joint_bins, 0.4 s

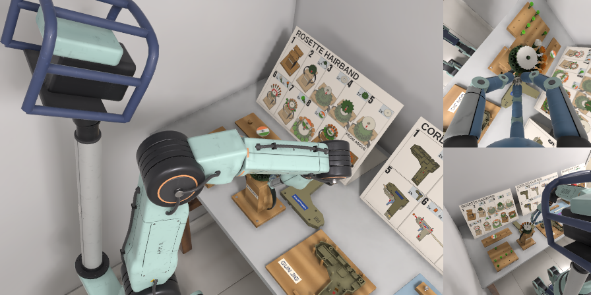R joints 15 -4 107 38 79 -39, 370 52 1020, 0 58 -82, 98 16 12, 14, tips 0 -15 146, 14 8 146, -12 7 146. Torso joints 121. Base. Camera -145 -451 1959, 36 53 -76, 83 -56 0

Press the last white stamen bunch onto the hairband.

126 128 130 128 125 128 0 128 128 128 128 128 128 128 128 128 128 128 128 128
